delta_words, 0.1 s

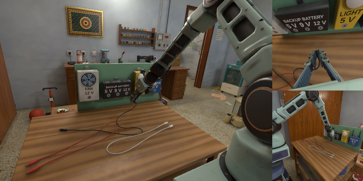R 7 347 826, -40 79 47, 76 0 64, 12. Base. Camera 470, 2 33 94, 100 -6 0

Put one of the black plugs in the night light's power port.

R right 43 up 1 away 39 cw 8 close 11 B500500500
